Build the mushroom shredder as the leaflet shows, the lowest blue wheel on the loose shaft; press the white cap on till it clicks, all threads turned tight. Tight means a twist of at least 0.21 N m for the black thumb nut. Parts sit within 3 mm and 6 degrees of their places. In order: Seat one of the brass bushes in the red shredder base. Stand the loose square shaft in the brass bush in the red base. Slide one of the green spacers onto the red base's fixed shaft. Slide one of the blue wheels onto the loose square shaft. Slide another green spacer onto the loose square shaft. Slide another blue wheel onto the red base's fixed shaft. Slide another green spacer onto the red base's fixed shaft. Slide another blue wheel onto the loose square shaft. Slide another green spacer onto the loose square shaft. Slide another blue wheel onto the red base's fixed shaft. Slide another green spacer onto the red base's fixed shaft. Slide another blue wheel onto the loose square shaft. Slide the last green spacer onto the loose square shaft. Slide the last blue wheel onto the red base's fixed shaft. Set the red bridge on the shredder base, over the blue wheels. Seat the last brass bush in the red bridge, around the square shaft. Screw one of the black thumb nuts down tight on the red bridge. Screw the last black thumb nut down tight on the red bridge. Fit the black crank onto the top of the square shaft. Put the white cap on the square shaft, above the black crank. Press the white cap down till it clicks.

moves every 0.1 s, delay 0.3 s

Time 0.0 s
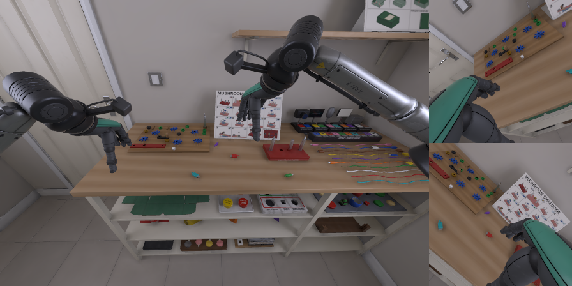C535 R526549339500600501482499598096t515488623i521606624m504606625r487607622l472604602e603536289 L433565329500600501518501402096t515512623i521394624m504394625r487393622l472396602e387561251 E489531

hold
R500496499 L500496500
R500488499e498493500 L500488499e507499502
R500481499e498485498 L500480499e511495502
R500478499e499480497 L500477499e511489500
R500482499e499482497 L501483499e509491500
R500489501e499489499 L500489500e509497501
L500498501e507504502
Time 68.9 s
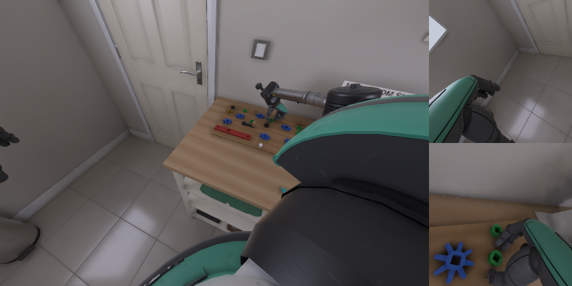C548 R587625409500600500592500539037t515521624i523573626m507573625r490540566l478539559e583547321 L391560293500600501560501420096t515512623i521394624m504394625r487393622l472396602e390563206 E463546

Rt501505498i499497499m499500499r500500497l501500498
Rt501508497i499497498m499499498
Ri499496499m500497499r500500497l501501497
Ri500495499r500500497
Rt500506499r500500497l501500498
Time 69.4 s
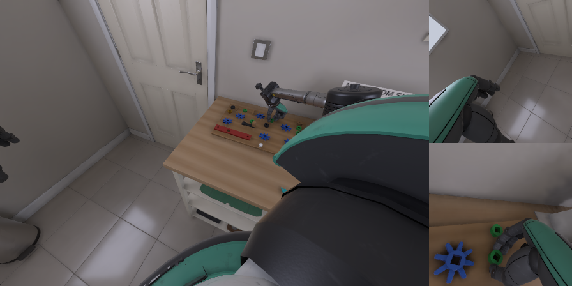C548 R586625409500600500592500539021t515529624i523565625m506565625r490540565l479539558e583547321 L391560293500600501560501420096t515512623i521394624m504394625r487393622l472396602e390563206 E463546

Rr500500497l500500498
R500496500t501506499r500500497l500500498
R499484500
R497472499500498499500t501507499i499495499m500497500r500501497l500501498
R489469497500492499500
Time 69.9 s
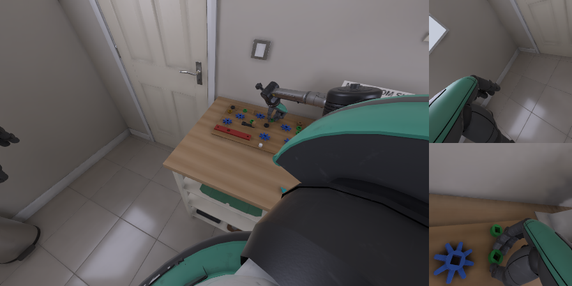C548 R586625409500600500592500539020t515529624i524564625m507564624r490540560l479540555e583547321 L391560293500600501560501420096t515512623i521394624m504394625r487393622l472396602e390563206 E463546

R481473496500486500500
R477481496500483500500t501508498r500501499l500501499
R476488496500483500500
R476492496500482501500
R476492495500482501500r499501499l500500499
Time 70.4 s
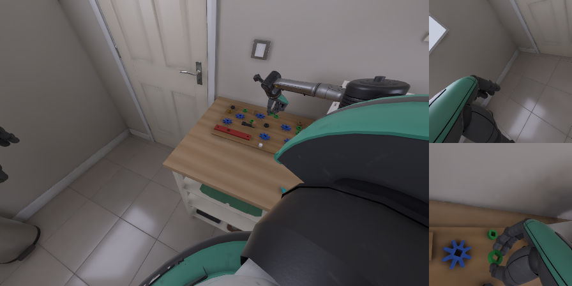C548 R581611407501600500585499552019t515529624i524564626m507563625r490541557l478541552e589542318 L391560293500600501560501420096t515512623i521394624m504394625r487393622l472396602e390563206 E463546

R476491495500482500500
R475490496500482500500
R475490496500482500500
R475491495500482501500
R476491495500482501500
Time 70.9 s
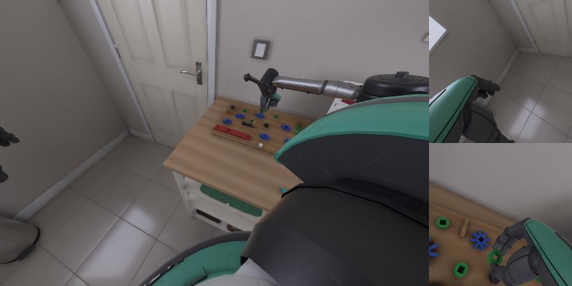C548 R567607405501600500563499577019t515530624i524564626m507563625r490542556l478542551e593538314 L391560293500600501560500420096t515512623i521394624m504394625r487393622l472396602e389563206 E463546

R476491496500482500500
R475491496500482500500
R475491495500483500500t502507498m499497498r500501500
R475491495500483501500
R476491496500482501500
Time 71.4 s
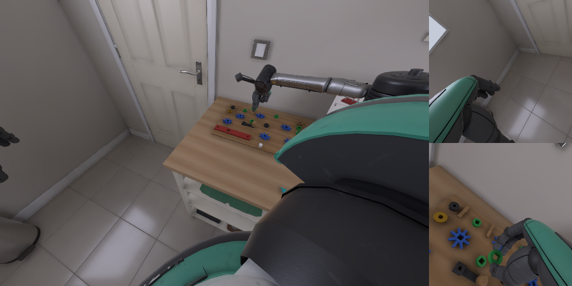C548 R553602403501600500534500594019t515530624i524564626m507563625r490542556l478542551e595536313 L391560293500600501560501420096t515512623i521394624m504394625r487393622l472396602e389563206 E463546

R476490496500482500500
R476490496501482500500
R475491495500482501500
R475491495500482501500
R475491495500482500500
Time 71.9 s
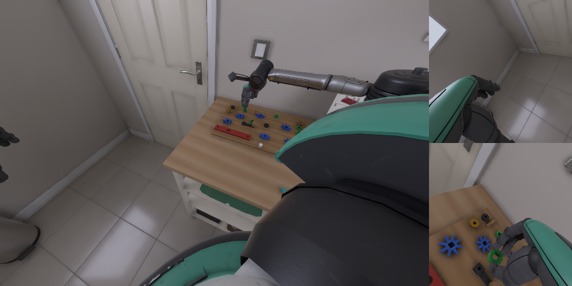C548 R540597400501600500501500600019t516529624i524564626m506563624r490543556l478542551e596535312 L391560293500600501560501420096t515512623i521394624m504394625r487393622l472396602e390563206 E463546

R476491495500483500500
R480492496500486501500
R486494498500490501500
R493497499500494500500
R498499499500498500500
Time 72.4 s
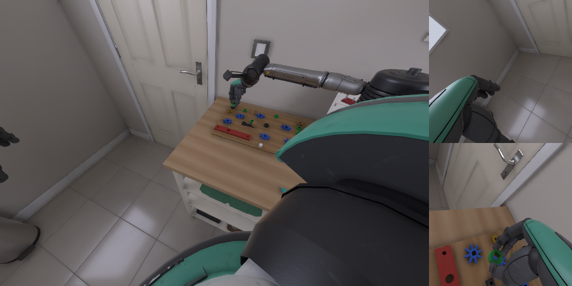C548 R527592398500600501468500595019t516529624i524564626m506563624r490543556l478542551e594536314 L391560293500600501560501420096t515512623i521394624m504394625r487393622l472396602e390563206 E463546

hold
hold
R500500500
hold
R500501500
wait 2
Rt500507498i499494498m501498500
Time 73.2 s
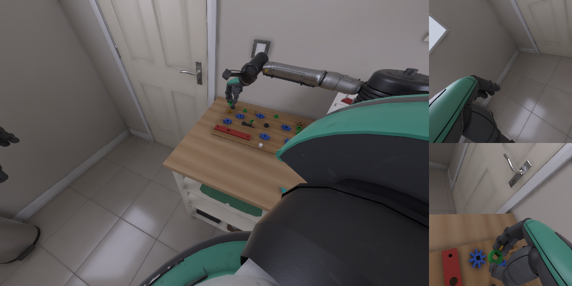C548 R524591397500600500462500592019t516529624i524564626m506563624r490543556l478542551e593536315 L391560293500600501560501420096t515512623i521394624m504394625r487393622l472396602e390563206 E463546

hold
hold
B496498496
B488495486
B478490473
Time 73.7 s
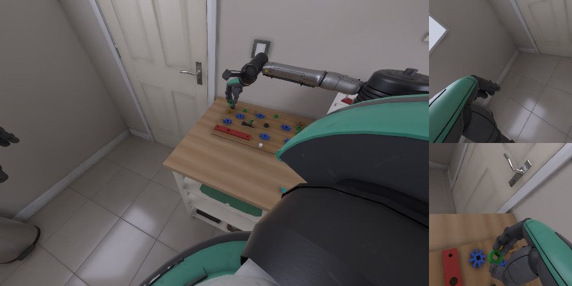C548 R524592397500600500462500592019t515529624i524564625m506563625r490543556l478542551e593536315 L391560293500600501560501420096t515512623i521394624m504394625r487393622l472396602e390563206 E463546

B468486462
B460483453
B455482447
B453481444
B453481445
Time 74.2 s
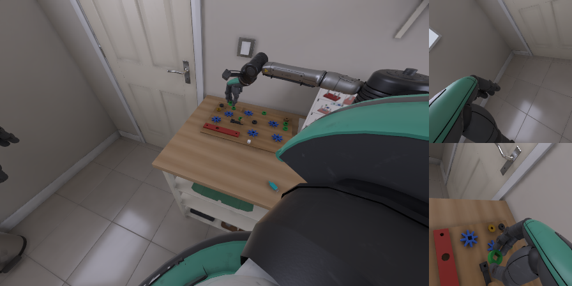C548 R524592397501600500462500592019t515529624i524564625m507563625r490543556l478542551e595536314 L391561293501600500560500420096t515512623i521394624m504394625r487393622l472396602e391563206 E463546

B457482449
B463485456
B471488465
B480491476
B491495488
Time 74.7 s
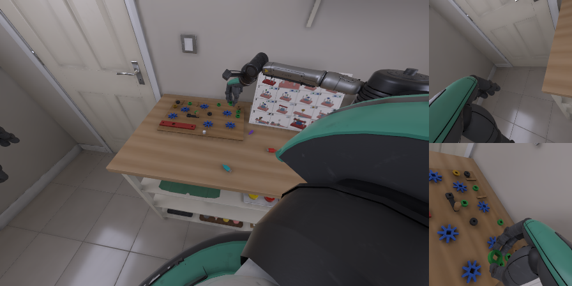C548 R524592397500600501462499592019t515529624i524564625m507563625r490543556l478542551e592536315 L391560293500600501560501420096t515512623i521394624m504394625r487393622l472396602e389563207 E463546

B496497494
B493493489
B486486479
B479480470
B474475463
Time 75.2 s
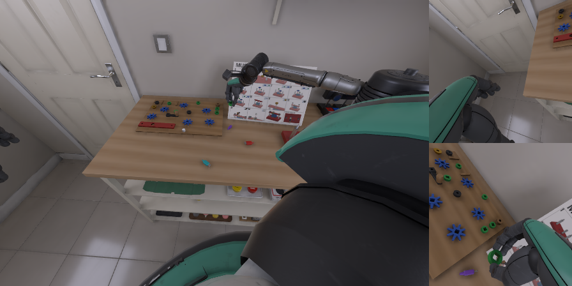C548 R524592397500600501462499592019t515529624i524564625m507563625r490543556l478542551e593536315 L391560293500600501560501420096t515512623i521394624m504394625r487393622l472396602e389563207 E463546

B470472457
Rt502508499m500498499 B468470453
B467470452
B468470453
B470472455
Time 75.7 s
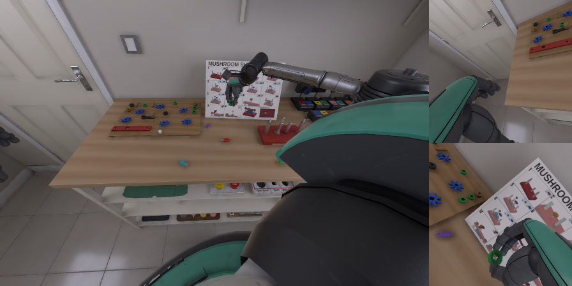C548 R524592397500600501462499592019t515529624i524564625m507563625r490543556l478542551e592536315 L391560293500600501560501420096t515512623i521394624m504394625r487393622l472396602e389563206 E463546

B473475460
B478479467
B484484476
B490490485
hold
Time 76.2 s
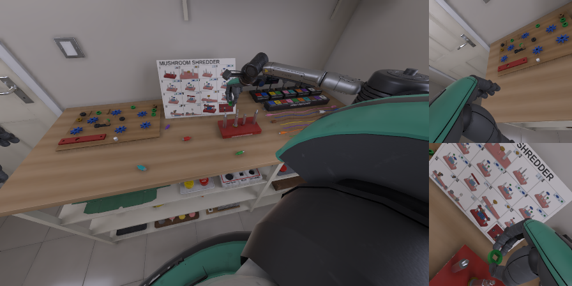C548 R524592397500600500462499592019t516529625i524564625m507562624r490543556l478542551e592536315 L391560293500600501560501420096t515512623i521394624m504394625r487393622l472396602e389563206 E463546

hold
hold
hold
hold
hold
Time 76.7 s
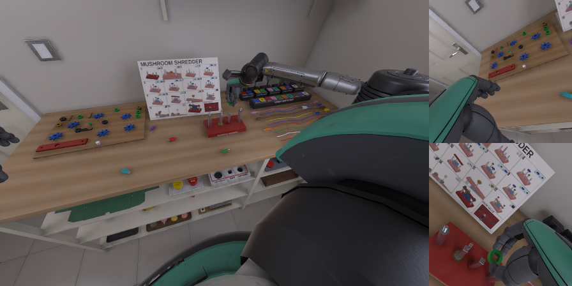C548 R524592397500600500462499592019t516529625i524564625m507562624r490543556l478542551e593536315 L391560293500600501560501420096t515512623i521394624m504394625r487393622l472396602e389563206 E463546

R502497501
R502495502
R502500501
R501508500
hold
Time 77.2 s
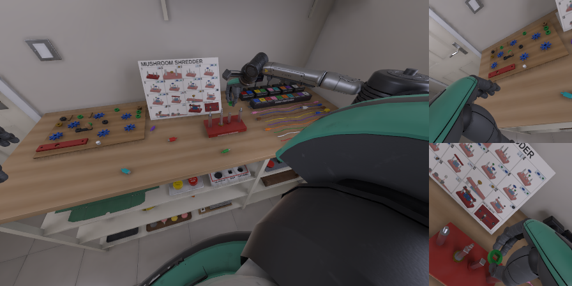C548 R524591397500600501462499592019t516529625i524564625m507562624r490543556l478542551e593536315 L391560293500600501560501420096t515512623i521394624m504394625r487393622l472396602e389563206 E463546

R500503500
hold
hold
hold
hold
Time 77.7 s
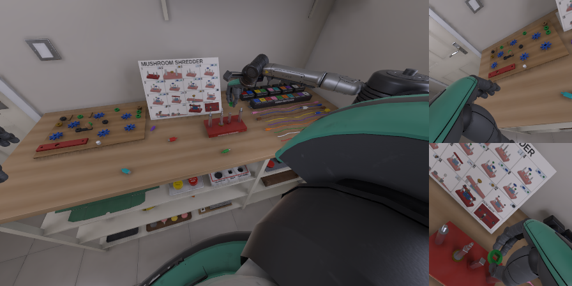C548 R525593398500600500462499592019t516529625i524564625m507562624r490543556l478542551e593537315 L391560293500600501560501420096t515512623i521394624m504394625r487393622l472396602e389563206 E463546

R499505500499499500500
R498512501
R498517501
R499518500
R500516500
R500514500
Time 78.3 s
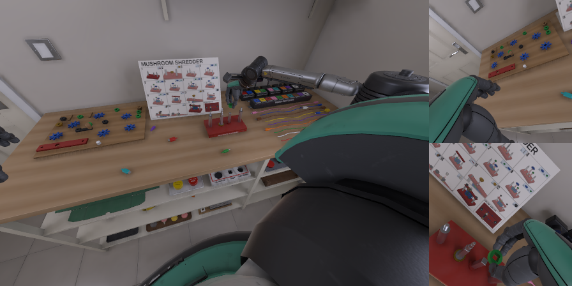C548 R524596398500600500461500592019t516529625i524564625m507562624r490543556l478542551e592537315 L391560293500600501560501420096t515512623i521394624m504394625r487393622l472396602e389563206 E463546

R500511500
R500507500
R500504500
hold
hold
